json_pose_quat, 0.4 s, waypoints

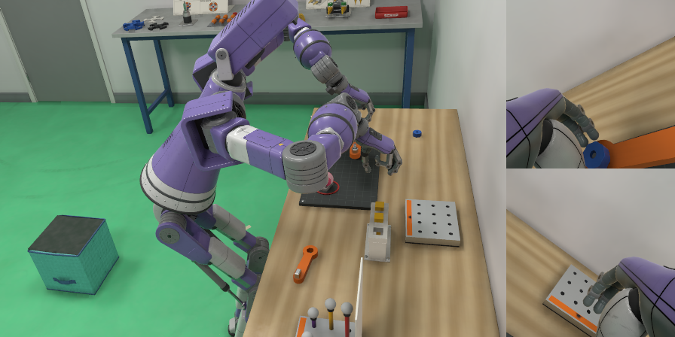R 489 -180 171, 0 0 -100, 97 -23 0, 45, tips 15 17 125, 24 77 125, 6 77 126, -10 40 66. L 488 141 154, 0 2 -100, -100 -4 0, 39, tips 15 -20 124, 24 -74 126, 6 -74 125, -10 -40 66. Base. Camera 216 -1323 970, -6 83 -55, 99 -1 -12
{"right": {"position": [0.489, -0.180, 0.171], "rotation": [0.001, 0.785, 0.620, -0.002], "gripper": 0.045, "thumb": [0.015, 0.017, 0.125], "index": [0.024, 0.077, 0.125], "middle": [0.006, 0.077, 0.126], "ring": [-0.010, 0.040, 0.066]}, "left": {"position": [0.488, 0.141, 0.154], "rotation": [0.006, -0.723, 0.691, 0.009], "gripper": 0.039, "thumb": [0.015, -0.020, 0.124], "index": [0.024, -0.074, 0.126], "middle": [0.006, -0.074, 0.125], "ring": [-0.010, -0.040, 0.066]}, "base": [0.000, 0.000, 0.000]}

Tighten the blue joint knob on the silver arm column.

{"right": {"position": [0.490, -0.180, 0.171], "gripper": 0.044, "thumb": [0.015, 0.018, 0.125], "middle": [0.007, 0.076, 0.125]}, "left": {"position": [0.489, 0.139, 0.152], "rotation": [0.008, -0.934, 0.358, 0.005], "gripper": 0.033, "thumb": [0.015, -0.025, 0.124], "index": [0.024, -0.068, 0.126], "middle": [0.006, -0.069, 0.125]}}
